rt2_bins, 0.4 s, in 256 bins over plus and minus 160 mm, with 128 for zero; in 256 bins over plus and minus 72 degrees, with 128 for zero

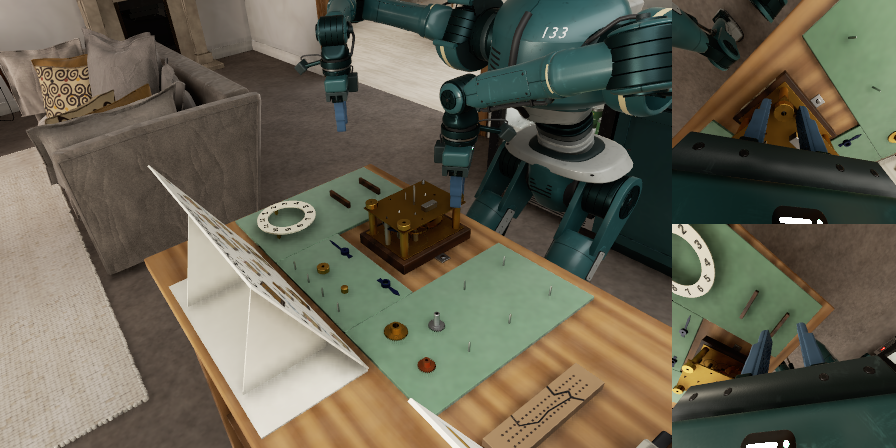R 389 -286 170, -1 0 -100, -64 -77 1, 34. L 348 48 97, 0 0 -100, 80 60 0, 34. Base. Camera 976 634 621, -42 -72 -56, -82 56 -10

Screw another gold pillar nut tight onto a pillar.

0 128 128 128 128 128 128 175 128 128 128 128 128 211 175 128 128 128
